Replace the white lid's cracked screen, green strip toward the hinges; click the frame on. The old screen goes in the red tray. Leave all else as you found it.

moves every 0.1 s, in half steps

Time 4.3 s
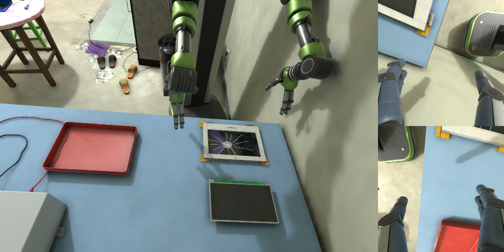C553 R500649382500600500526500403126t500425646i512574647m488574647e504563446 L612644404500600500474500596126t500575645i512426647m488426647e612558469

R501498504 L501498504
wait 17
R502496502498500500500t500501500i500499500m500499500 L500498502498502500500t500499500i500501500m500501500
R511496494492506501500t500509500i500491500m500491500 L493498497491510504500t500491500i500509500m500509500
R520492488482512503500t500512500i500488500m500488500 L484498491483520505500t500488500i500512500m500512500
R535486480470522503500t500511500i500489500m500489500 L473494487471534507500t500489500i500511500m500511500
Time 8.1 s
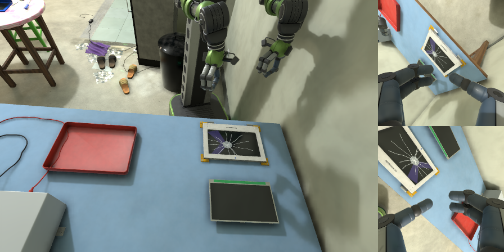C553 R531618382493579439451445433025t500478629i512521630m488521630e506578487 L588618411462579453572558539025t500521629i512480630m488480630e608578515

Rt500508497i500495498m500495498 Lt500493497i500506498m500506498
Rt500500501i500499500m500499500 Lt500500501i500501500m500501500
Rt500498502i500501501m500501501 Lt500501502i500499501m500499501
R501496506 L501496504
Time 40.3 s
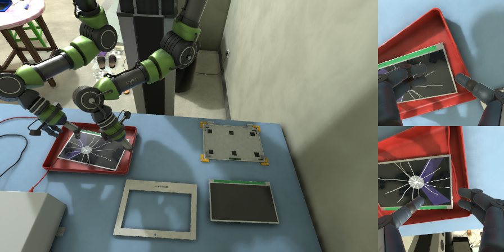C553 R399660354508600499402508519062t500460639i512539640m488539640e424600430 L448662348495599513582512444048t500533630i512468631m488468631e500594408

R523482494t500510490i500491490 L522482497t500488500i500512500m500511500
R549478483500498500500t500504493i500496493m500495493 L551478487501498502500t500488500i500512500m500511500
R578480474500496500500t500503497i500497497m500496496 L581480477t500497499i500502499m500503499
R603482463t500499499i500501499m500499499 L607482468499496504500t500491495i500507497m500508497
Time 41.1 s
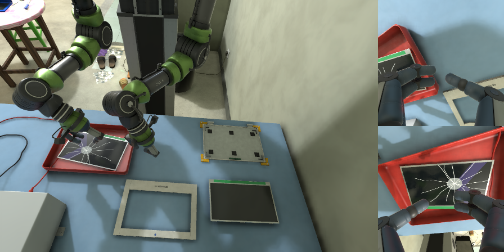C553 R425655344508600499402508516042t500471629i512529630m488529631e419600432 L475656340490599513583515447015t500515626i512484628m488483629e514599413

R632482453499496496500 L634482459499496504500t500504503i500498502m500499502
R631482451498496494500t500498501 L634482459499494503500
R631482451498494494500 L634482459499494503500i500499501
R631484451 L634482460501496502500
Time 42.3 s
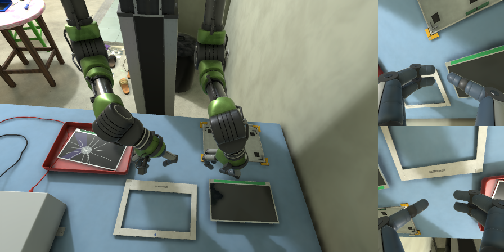C553 R490647320511599499401511508042t500470629i512529631m488529631e427598399 L540648319481597513586522454020t500519629i512482630m488483631e528598406

R629482452499494496500 L634480459499496504500
R629482452 L632480459499496504500
R629482452499496496500 L632480459499496504500
R627482452499496496500 L632480459499496503500
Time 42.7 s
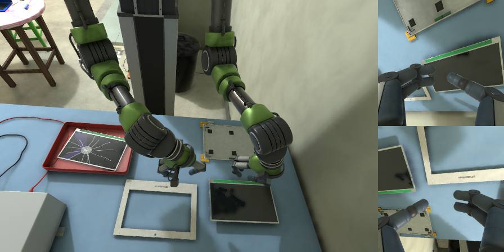C553 R511645312513599500401513505042t500470629i512529631m488529631e439592385 L562645313478597513586525456020t500519629i512482630m488483631e536594396

R626482453499494496500 L632480459499494503500
R618482456 L624480462
R607482459499496496500 L611482466499496503500
R585486469 L588484474
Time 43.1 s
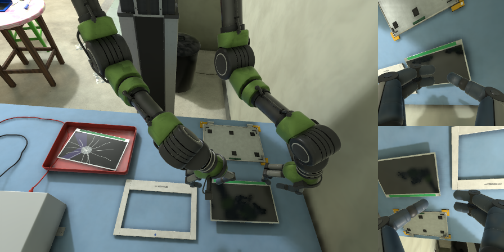C553 R532643305514599500401514503042t500470629i512529631m488529631e453581373 L584642306476596512587527458020t500519629i512482630m488483631e546587386

R560488477499498496500 L562488483501498502500
R533492491 L535490490500498500500
R514494497
hold
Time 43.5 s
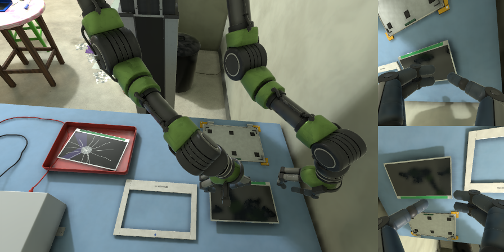C553 R540642302515599500401515502042t500470629i512529631m488529631e459574368 L592641303474596512587528459020t500519629i512482630m488483631e551583382

hold
hold
hold
hold
R496498501
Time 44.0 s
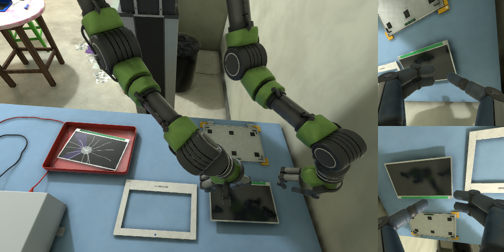C553 R540642302515599500401515502042t500470629i512529631m488529631e459574368 L592641303475596512587528459020t500519629i512482630m488483631e551583382

R494496500 L494498502
hold
hold
R494498502
hold
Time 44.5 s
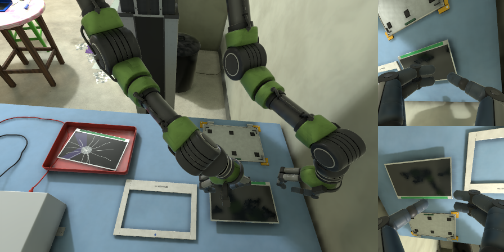C553 R540641301515599500401515502042t500470629i512529631m488529631e459574368 L592641303475596512587528459020t500519629i512482630m488483631e551583382

R497498503
hold
R497500503 L497500503
R497512503e503510497 L497510503e501512496
R497530503e502528495 L497528503e501530496
R499548503e504542494 L498548501e501546496
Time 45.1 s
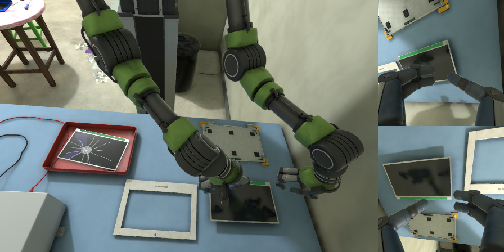C553 R539643301515599500401515502042t500470629i512529631m488529631e459576368 L592643304475596512587528459020t500519629i512482630m488483631e551585382

R498562501e504548494 L498562501e502552495
R498562501e504550494 L498562501e502554495
R498562501e504550494 L499562503e501554497
R497556503e503552497 L499556503e501554497
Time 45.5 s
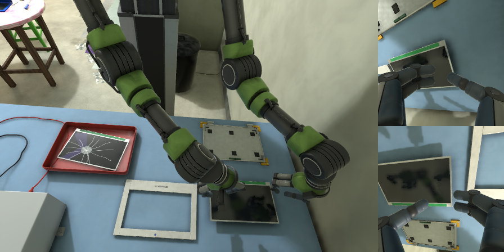C553 R540654301515599500401515502042t500470629i512529631m488529631e459585368 L592653303475596512587528459020t500519629i512482630m488483631e551594382

R497554503e503552497 L497554503e501554497
R497550503e501554497 L497548503e501554496
R497540503e501554497 L496538501e501552496
L498522501
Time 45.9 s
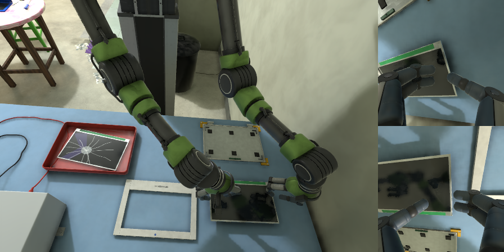C553 R539663301515599500401515502042t500470629i512529631m488529631e459594368 L592662304475596512587528459020t500519629i512482630m488483631e551603382

hold
hold
hold
hold
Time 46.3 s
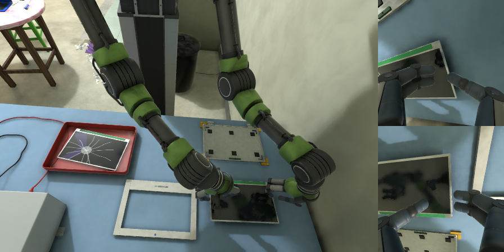C553 R539664301515599500401515502042t500470629i512529631m488529631e459597368 L592663303475596512587528459020t500519629i512482630m488483631e551606382

R499512503 L495512504
R501522502 L495526504
R501530502 L493534504
R501528502 L494532502
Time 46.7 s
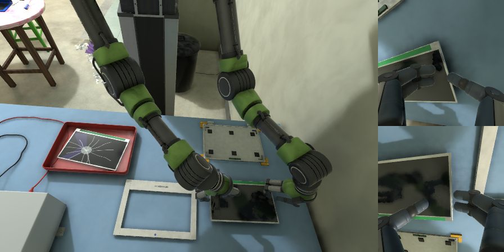C553 R540667301515599500401515502042t500470629i512529631m488529631e460596367 L591667304475596512587528459020t500519629i512482630m488483631e551606382

L496520501
R499508503
R503500503 L494500502
R507498502 L488498502
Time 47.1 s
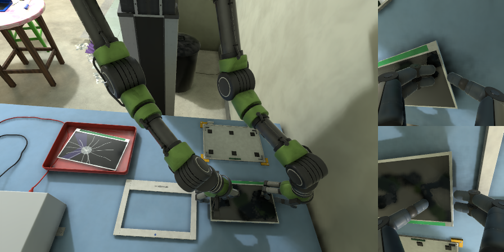C553 R540669301515599500401515502042t500470629i512529631m488529631e460594366 L591669303475596512587528459020t500519629i512482630m488483631e551606382

R511498502 L482498502
R513498502 L482498502
Lt500499500
Ri500497499 L488502502500500500500t500497500
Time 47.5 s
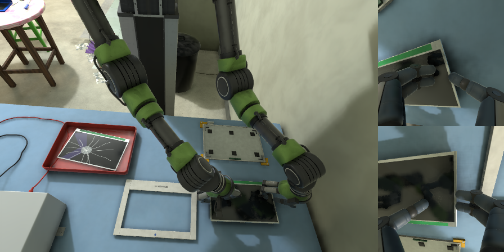C553 R542669301515599500401515502046t500470629i512533631m488532631e462592365 L589669304475596511587527459023t500522630i512482630m488483631e550606382

Rm500496500
Ri500494499m500495500 L490502501t500495499
R503492503m500494499 L490498501
R501484504i500493498m500493499 L492492501t500494498
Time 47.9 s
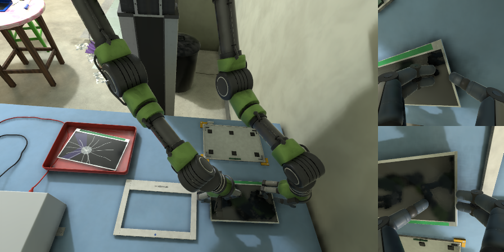C553 R542669301515599500401515502046t500470629i512533631m488533631e462592365 L589668304476596511587527460023t500522631i512482630m488483631e550607382

R501478504i500492498m500492499 L492486501t500493498
R501474504i500492498m500492499 L494480502
R501476504i500491498m500491498 Lt500492497
Ri500491498 Lt500491497
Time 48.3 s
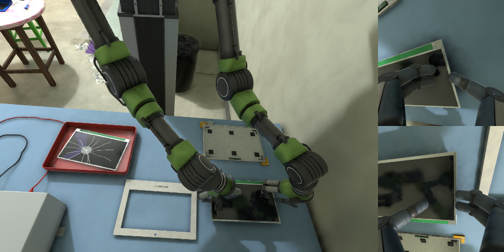C553 R542666301515599500401515502045t500470629i512531631m488531632e461594366 L589666303476596511587527460023t500522631i512482630m488483631e550607383

Ri500491498m500491498
R503494503 Lt500491496
Ri500491497m500491497 Lt500491496
Ri500491497m500491497
R504494505i500491497 L491498503t500491495
R506494517i500490497m500491496 L491498516t500490495
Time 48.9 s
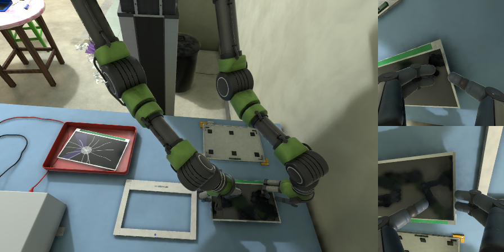C553 R541666301515599500401515502044t500470629i512530631m488530631e461594367 L590666303476596512587527460021t500521630i512482630m488483631e550607383

R505494534 L492498532
R509492563m500490496 L493500560
R509494588 L493500585
R510494609 L493500608
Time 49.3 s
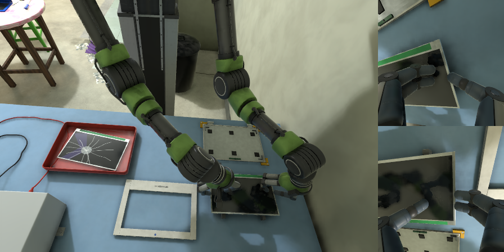C553 R542666309515599500401515502043t500470629i512530631m488530631e458601373 L590666311476596511588527460020t500520630i512482630m488483631e548611389

R510494621 L493500621
R510494628499500498500 L495500627t500490496
R510496630i500490496m500490496 L495500628
R510496630 L495502628
